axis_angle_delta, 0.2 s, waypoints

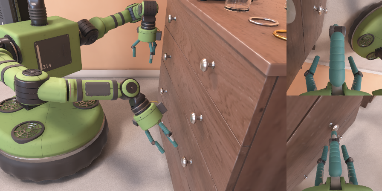R 692 35 406, 68 16 -72, 36 -92 13, 48. L 332 351 510, 0 0 -100, 0 -100 0, 102. Camera 979 -500 961, -52 68 -53, 77 63 6

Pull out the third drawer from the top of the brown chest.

right position: 4.5 0.3 -2.3; rotation: 0.12 -0.93 0.36 4.0
left position: 0.0 0.0 0.0; rotation: -0.54 0.81 -0.23 0.1
